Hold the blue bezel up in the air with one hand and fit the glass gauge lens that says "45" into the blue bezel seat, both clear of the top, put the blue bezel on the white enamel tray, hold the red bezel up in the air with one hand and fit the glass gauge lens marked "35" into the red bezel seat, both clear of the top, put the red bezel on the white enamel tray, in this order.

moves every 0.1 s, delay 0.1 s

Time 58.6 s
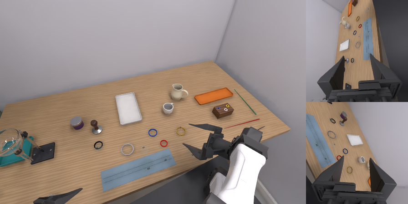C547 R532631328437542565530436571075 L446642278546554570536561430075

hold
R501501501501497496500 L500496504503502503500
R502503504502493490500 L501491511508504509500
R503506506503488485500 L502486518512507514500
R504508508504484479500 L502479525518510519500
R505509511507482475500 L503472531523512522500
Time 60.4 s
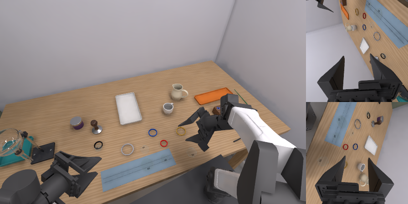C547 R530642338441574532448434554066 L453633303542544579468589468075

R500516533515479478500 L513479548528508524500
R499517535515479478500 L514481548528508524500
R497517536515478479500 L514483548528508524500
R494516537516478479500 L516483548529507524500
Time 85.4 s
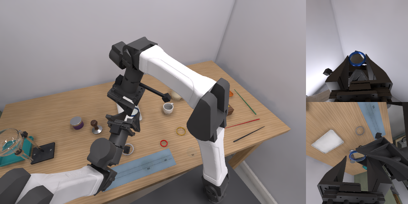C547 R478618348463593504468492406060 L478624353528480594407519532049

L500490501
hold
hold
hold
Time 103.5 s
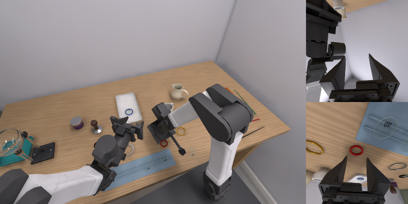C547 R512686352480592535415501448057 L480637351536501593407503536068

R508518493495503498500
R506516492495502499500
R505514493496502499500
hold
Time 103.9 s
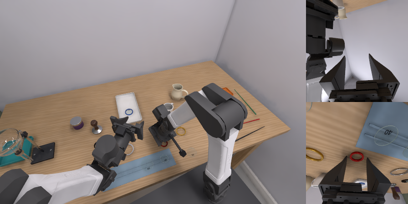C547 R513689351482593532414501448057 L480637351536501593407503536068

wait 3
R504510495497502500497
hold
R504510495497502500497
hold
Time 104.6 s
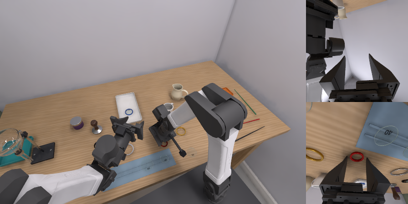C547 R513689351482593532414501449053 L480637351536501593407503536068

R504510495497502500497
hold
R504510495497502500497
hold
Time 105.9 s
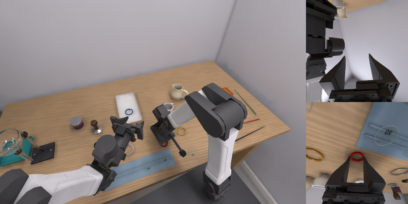C547 R513689351482593532414501449039 L480637351536500593407503536068

hold
R501501498498501500497 L501510503496499500500
R496486505500501502500 L499516502494499502500
R493467509501501503497 L497522501491499503500
R491445511 L495525500490498504500
R488425511503499503497 L495525500490498504500
R487413508503496503500 L495523500491498503500
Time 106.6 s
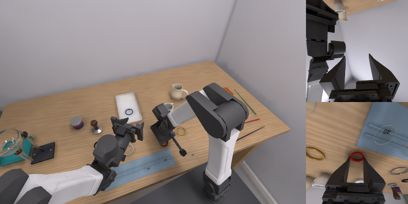C547 R513685351482593531414501449039 L479640351535504593407503535068

R488414496500492502500
R492420483496488499500 L497514502494498501500
R491427473493482497500
R487431469492477496500
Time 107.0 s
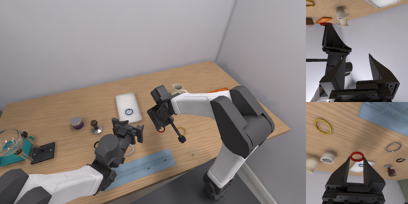C547 R507658357476589538416500445039 L478643350535510593406503535068

R483437468492474496500
R481445469492471497500
R479450469492470497500
R478452469492469497500
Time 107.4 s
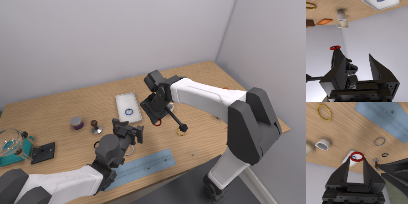C547 R501640352470591530429500429039 L478644350535512593406503535068

R472453473493470498500
R462457479493471498500
R457467486494476498500
R457481493494484496500
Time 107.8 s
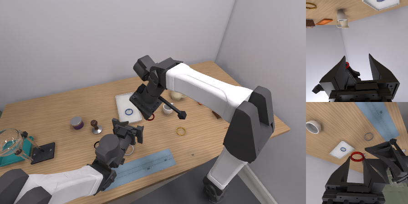C547 R491625348463590521449498414039 L478644350535512593406503535068

R464494498495492496500 L498505504
R476503499495496495500
R487507498496499495500
hold
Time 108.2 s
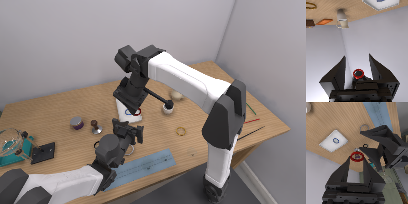C547 R479621349462591515458497409039 L478644350535512593406503535068

hold
hold
R498500498
hold
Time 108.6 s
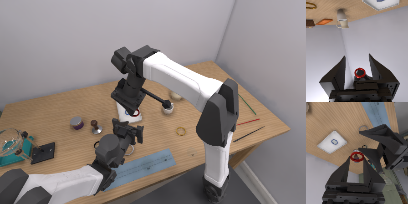C547 R479622349463592514458497409039 L478644350535512593406503535068

hold
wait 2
R498500498499502499500 L500487507506499499497
R498500498498504500500 L501470509513500497500
R497499498498505500500 L502458511519500496497
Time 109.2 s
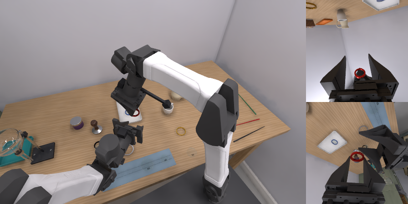C547 R479622349463592514457496410039 L478644350535511593406503535065

R497499497497506500500 L502448512523499494500
L501444510524499493497
R497499498498504500500 L501446508523499493500
L500457506518499494500
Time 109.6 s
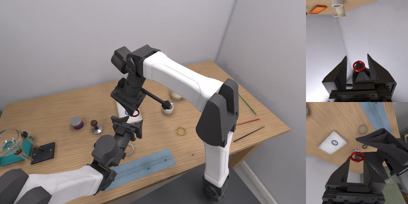C547 R479622348463592514454495411039 L479633352535494593406502535060

hold
hold
L499486503
hold
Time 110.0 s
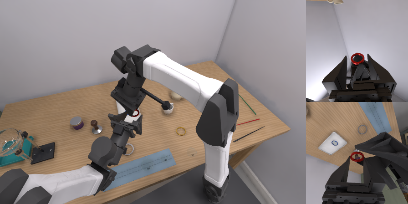C547 R479622348463592514453494412039 L479627352535485593407502535060

hold
hold
L499492503504499499497
hold
L499492503504499499497
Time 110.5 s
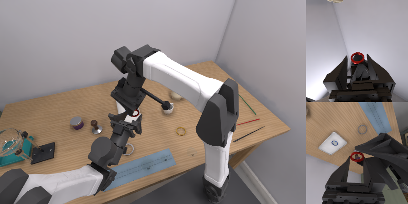C547 R479622348463592514453494412039 L479627352535484592407502535057

L499493503503499500500
L499495503503499500497
hold
L499495503502499500497
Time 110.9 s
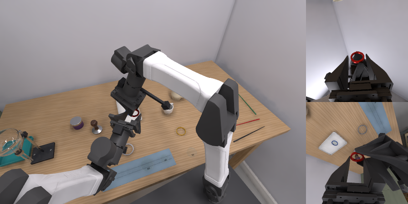C547 R479621348463592514453494412039 L479626352535483592407502535051

hold
L499495503502499500497
hold
L499495503502499500497
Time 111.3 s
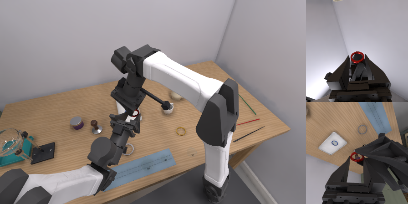C547 R479621348463592514453494412039 L479626353535483592407502535045

hold
L499495503502499500497
hold
L500495503502500500497
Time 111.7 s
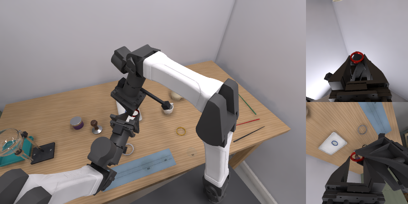C547 R479622348463592514453494412039 L479626353534483592406502535040

hold
L500495503502500500497
L500495502502500500497
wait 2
R500500500500500500500
hold
L500495503502500500497
hold
R500500500500500500509
hold
L500495502
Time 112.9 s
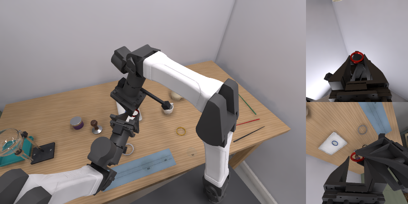C547 R479621348463592514453495412048 L479626353534483593406502535039

R499500499
L501501502500500501500
L501513502495500503500
L498525500490500506500
L493534498484499508500
L481534495480498509500
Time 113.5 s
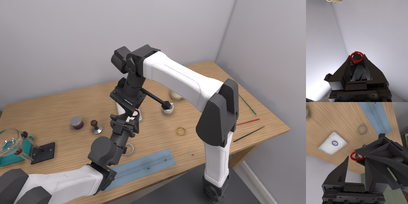C547 R479621348463592514453495412048 L479628353534486593406501535039

L463523493479495507500
L443505490481492504500
L428487486484489501500
R493503502500499500500 L423479482486487500500
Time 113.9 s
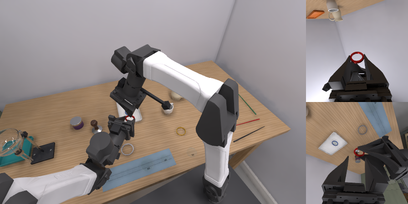C547 R479621348463592514453495412048 L470635352531504595405500531039

R477510508502495500500 L424482476486487500500
R459520513504491501500 L428491469485488500500
R441531515506488501500 L430501462483488500500
R430541514506485501500 L432506457482488499500
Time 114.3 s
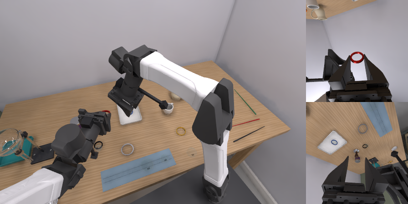C547 R475623350463592513455495411048 L447624348517509598401502516039

R427546511507485501500 L435509452481488499500
R428547509507485502500 L440509449482488498500
R430548506508486503500 L447511448483489498500
R432549502507486503500 L457514451484490497500
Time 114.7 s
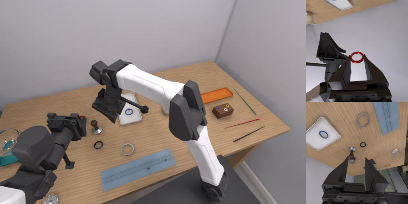C547 R457637351463592510468497405048 L428620338503519598400503503039

R434552499507486503500 L470518458485493497500
R435554495507486503500 L481521468487496497500
R439558491507486503500 L491521477
R443561488506486502500 L496519484
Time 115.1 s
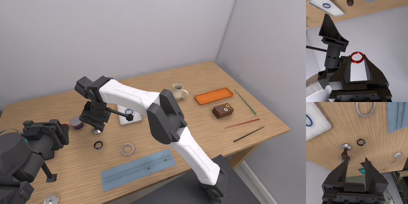C547 R438653349460591509481501402048 L418620328495527596400504494039

R449566486506487501500 L499515489493500498500
R457567488505489501500 L500511491
R469565491504491500500
R480557495503494499500
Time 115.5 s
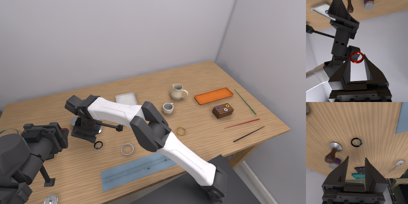C547 R427669344460591506490503400048 L417623327495531595400504494039

R487542501502496499500
R489527504
hold
hold
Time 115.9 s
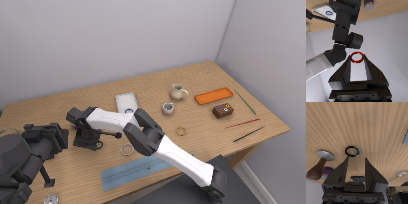C547 R425682342463593504494502400048 L417623327495532595400504494039

R492504505503499502500
hold
hold
hold
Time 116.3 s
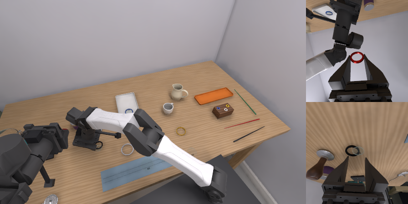C547 R425682343462592505494502400048 L417623327495532595400504494039

hold
R497511502501499500500
R500515501500500499500
R501518501500500498500
R502521500500500497500
R503524500
R503524500500500497500
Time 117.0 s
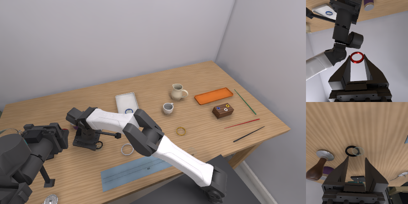C547 R425684342463593504494502400048 L417623327495532595400504494039

hold
R501515501500500498500
R500514501
hold
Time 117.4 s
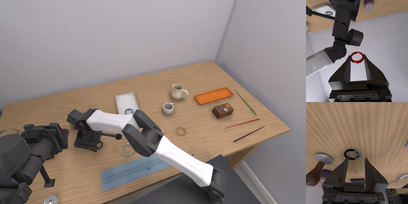C547 R426685342464593504494501400048 L417623327495532595400504494039

hold
hold
hold
hold
R500508501501500499497
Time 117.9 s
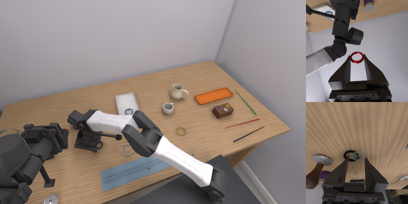C547 R426686342465593503494501400048 L417623327495532595400504494039

hold
R500509501501500499497
R500509501501500499497
R500509501501500499497
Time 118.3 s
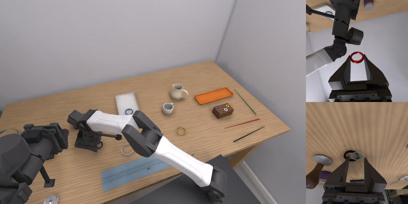C547 R426686342465593503494501400042 L417623327495532595400504494039

R500509501501500499497
R500509501501500499497
R500509501501500499497
R500509501501500499497
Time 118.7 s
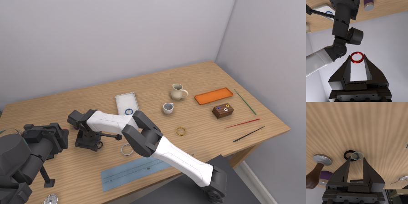C547 R426686342465593503494501400036 L417623327495532595400504494039

R500509501501500499497
R500509501501500499497
hold
R500500501501500500497
R499485502501500501497
R502467504501501502497
R507448507500503504500
R513429510499505506500
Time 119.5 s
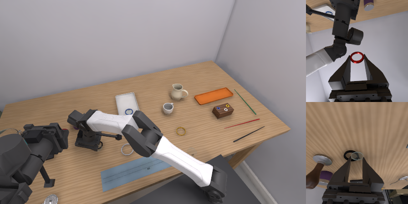C547 R426686343465594503494501400034 L417623327495532595400504494039

R518412514499507508500
R525405518498510510500
R534409521498511510500
R543421518496512508500 L505501504501501499500
